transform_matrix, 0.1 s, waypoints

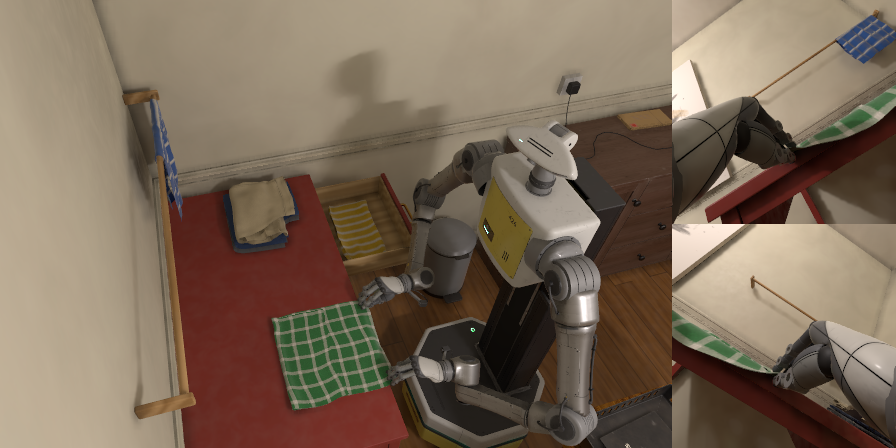R 480 -109 811, 87 12 -47, 47 6 88, 0, tips 17 40 136, 26 57 136, 7 55 137, -11 52 132. L 479 156 810, 87 -12 -47, -47 7 -88, 0, tips 17 -40 136, 26 -55 136, 7 -56 137, -11 -52 132. Base. Camera 866 840 2328, -19 -65 -74, -96 28 0
right matrix: -0.138 0.469 0.873 0.480 0.990 0.061 0.123 -0.109 0.005 0.881 -0.473 0.811; gripper: 0.000; thumb: 0.017 0.040 0.136; index: 0.026 0.057 0.136; middle: 0.007 0.055 0.137; ring: -0.011 0.052 0.132
left matrix: -0.138 -0.466 0.874 0.479 -0.990 0.069 -0.120 0.156 -0.005 -0.882 -0.471 0.810; gripper: 0.000; thumb: 0.017 -0.040 0.136; index: 0.026 -0.055 0.136; middle: 0.007 -0.056 0.137; ring: -0.011 -0.052 0.132
base: 0.000 0.000 0.000

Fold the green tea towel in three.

right matrix: -0.141 0.481 0.865 0.481 0.990 0.065 0.125 -0.109 0.004 0.874 -0.485 0.811; thumb: 0.019 0.055 0.131; index: 0.024 0.048 0.133; middle: 0.006 0.049 0.134
left matrix: -0.140 -0.477 0.867 0.480 -0.990 0.071 -0.121 0.156 -0.004 -0.876 -0.483 0.810; thumb: 0.022 -0.079 0.117; index: 0.019 -0.033 0.126; middle: 0.006 -0.043 0.129; ring: -0.011 -0.051 0.132
base: -0.001 0.000 0.000
